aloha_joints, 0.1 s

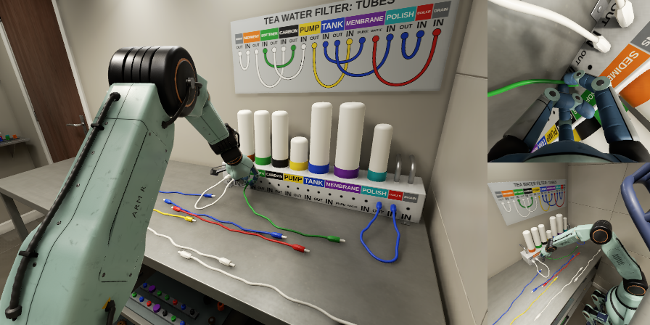R joints -18 27 88 -34 22 43, 645 164 47, 58 1 -81, 81 1 58, 17, tips 0 29 102, 9 -6 141, -9 -5 141. Torso joints 164. Base. Camera -53 -248 430, 80 49 -35, 50 -86 -6
[-0.307, 0.469, 1.544, -0.585, 0.391, 0.749, 0.12, 0.000, 0.029, 0.102, 0.009, -0.006, 0.141, -0.009, -0.005, 0.141, 0.164, 0.000, 0.000, 0.000]

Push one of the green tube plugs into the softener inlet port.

[-0.310, 0.458, 1.563, -0.606, 0.381, 0.772, 0.11, 0.000, 0.029, 0.103, -0.010, -0.003, 0.132, 0.009, -0.003, 0.132, 0.164, 0.000, 0.000, 0.000]
